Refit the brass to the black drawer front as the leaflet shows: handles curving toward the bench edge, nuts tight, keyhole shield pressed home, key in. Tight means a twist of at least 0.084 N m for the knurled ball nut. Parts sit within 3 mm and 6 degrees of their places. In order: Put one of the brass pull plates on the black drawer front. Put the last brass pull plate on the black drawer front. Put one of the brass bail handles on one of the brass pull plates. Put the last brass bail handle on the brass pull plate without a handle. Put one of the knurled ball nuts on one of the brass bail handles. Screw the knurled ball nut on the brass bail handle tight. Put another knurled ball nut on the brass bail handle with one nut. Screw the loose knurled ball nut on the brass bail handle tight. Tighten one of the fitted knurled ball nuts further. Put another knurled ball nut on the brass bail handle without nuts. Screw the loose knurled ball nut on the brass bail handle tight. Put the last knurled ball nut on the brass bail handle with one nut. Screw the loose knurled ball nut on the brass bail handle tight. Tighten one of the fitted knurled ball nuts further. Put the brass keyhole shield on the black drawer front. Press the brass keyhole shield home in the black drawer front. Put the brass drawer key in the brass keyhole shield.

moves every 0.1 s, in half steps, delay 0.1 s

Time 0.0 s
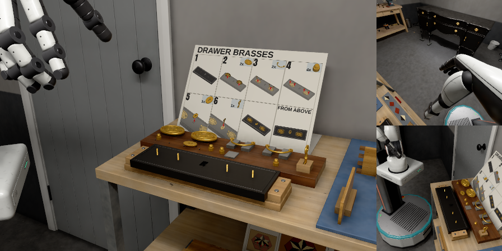C522 R462523382548587503479514403136t521485675i530648677m506649678r482650673l460647646e341480457

hold
B500498502
B500492507
B500484513
B500476519
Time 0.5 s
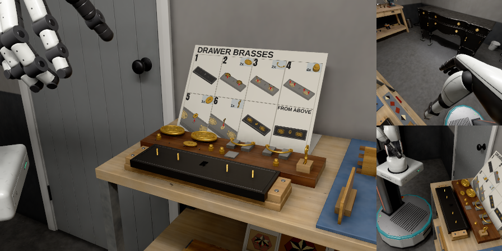C522 R463523382548587503481514403136t521485675i530648677m506649678r482650673l460647646e342480454

B500468526
B500462532
B501456538
B501449543
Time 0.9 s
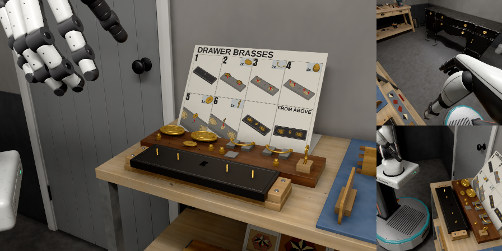C522 R473523377548587508491514401136t521485675i530648677m506649678r482650673l460647646e345480438

B501443548
B501440550
B502436554
B503432557
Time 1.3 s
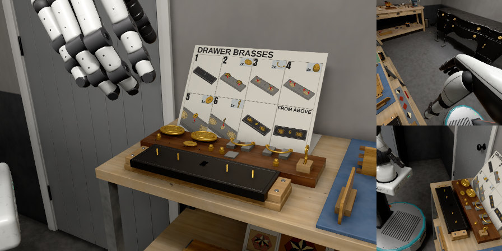C522 R490523373546587515506514401136t521485675i530648677m506649678r482650673l460647646e354480413

B503430559
B502429560
B502428561
B503429559
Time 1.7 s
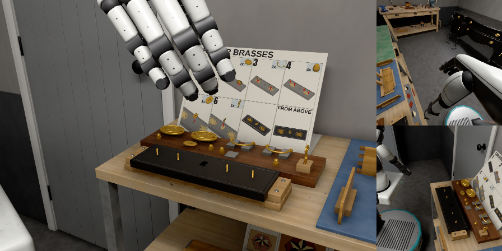C522 R510523371542587523524514404136t521485675i530648677m506649678r482650673l460647646e369480386

B503432557
B502434556
B502438553
B502441550
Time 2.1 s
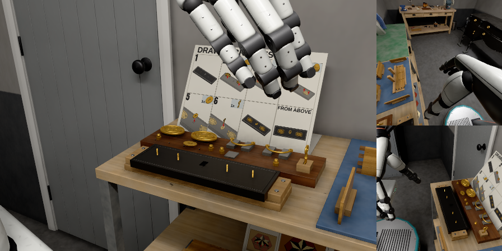C522 R529523372538587530540514409136t521485675i530648677m506649678r482650673l460647646e388480363

B501448544
B501452540
B501459534
B500465530
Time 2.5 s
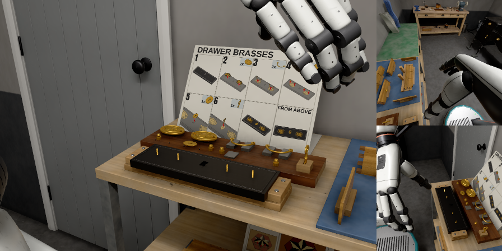C522 R543523375534588535550514415136t521485675i530648677m506649678r482650673l460647646e404480349

B500473523
B500481516
B500489510
hold
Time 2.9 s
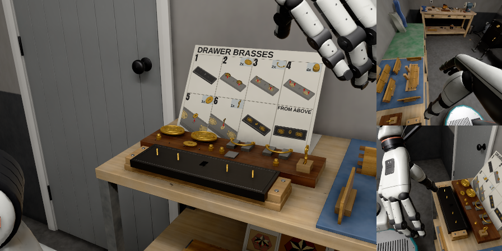C522 R549523377532588537555514418136t521485675i530648677m506649678r482650673l460647646e411480344

hold
hold
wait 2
Ri499500500m500496500
Ri497500500m500472496r500482502l500495503
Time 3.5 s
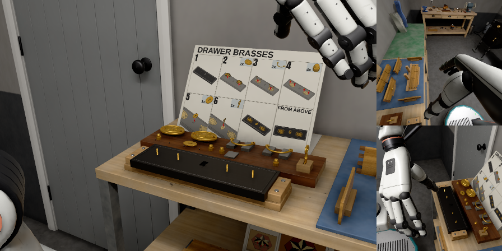C522 R548523378532588537555514418136t521485675i530648677m506649678r482650673l460647646e411480344

Ri494500500m501433475r500445491l503462510
Ri493500499m502424442r502415453l509421491
Rm503451438r504433430l510419449
Rm502484459r502473441l505455435
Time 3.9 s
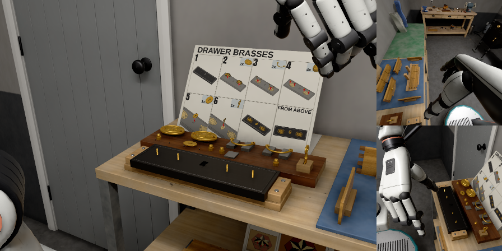C522 R548523378532588537555514418101t521484675i523645677m507568633r484569641l467579646e411480344

Rr501496474l500493457
R500500500m500499495
Rr500500497l501501494
Rm500500499r500500494l501500495
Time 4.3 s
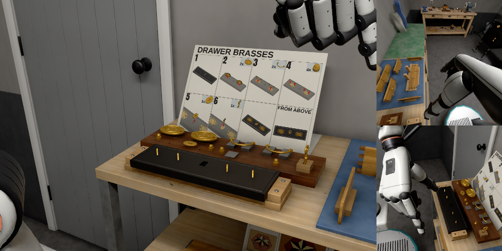C522 R548523378532588537555514418097t521484675i522643678m509562606r485557599l469556589e411480344

R498500504r501500497l501500497
R495502510r500500497
R492504515500498500500
R491504522
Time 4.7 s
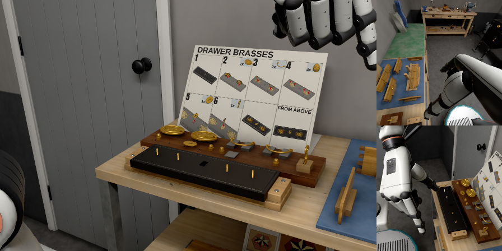C522 R548524379532588537555514418097t521484675i522643678m509562605r486557594l470556585e411480343

R486506529499496501500
R482508533
R479508539500496503500
R477508543500494503500
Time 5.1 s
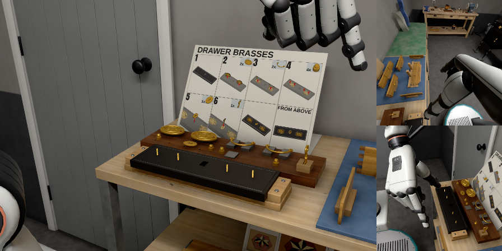C522 R544525385530588536557514419097t521484675i522643678m509562605r486557594l470556585e411480341

R474510546499494501500
R470512547500494500500
R465512551500492500500
R462512554499492501500
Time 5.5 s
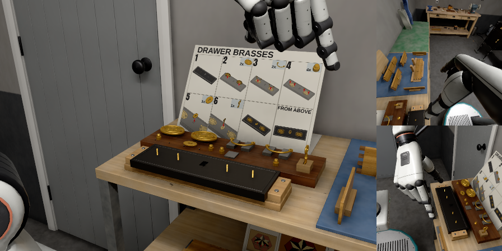C522 R538528396529589537560513421097t521484675i522643678m509562605r486557594l470556585e412480338

R458514555500492503500
R455514555499492501500
R452512555500492500500
R450512555500490500500
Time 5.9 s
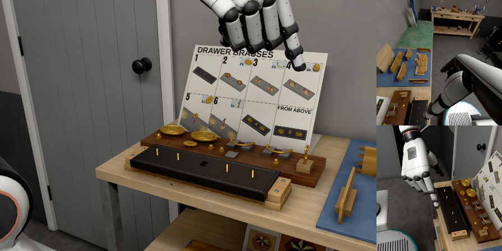C522 R529530408527589536564512424097t521484675i522643678m509562605r486557594l470556585e414480335

R448514553500490500500
R446512550499490499500
R444510549500490497500
R442510546500490497500
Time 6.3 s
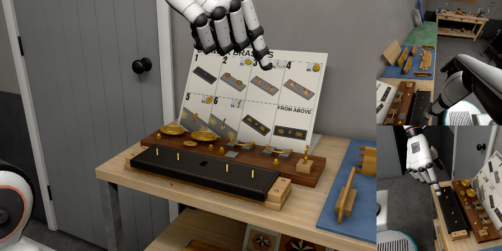C522 R517533419527589537569509428097t521484675i522643678m509562605r486557594l470556585e417481331

R440508544500490497500
R442508540502492496500
R442508537502490496500
R442506534503490497500
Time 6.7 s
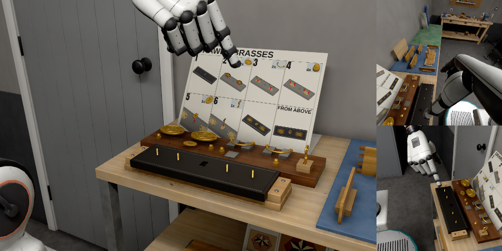C522 R504535429528588539574506433097t521484675i522643678m509562605r486557594l470556585e421481327

R444506530503490497500
R444504527503490494500
R447504525503490494500
R448504523503490497500
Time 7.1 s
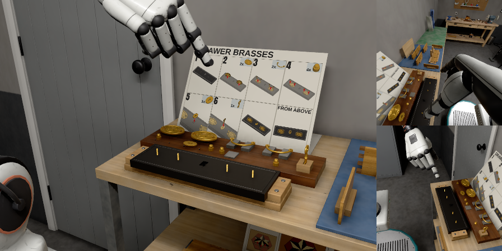C522 R491536436530586542578503438097t521484675i522643678m509562605r486557594l470556585e425482325

R452502519503492497500
R454500518504492496500
R457500515504492496500
R461500511504492496500
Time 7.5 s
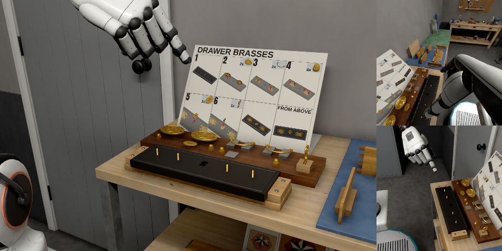C522 R481536440531583546582501443097t521484675i522643678m509562605r486557594l470556585e429482324

R466500510504494499500
R470500509504494499500
R474500507503494497500
R477500505
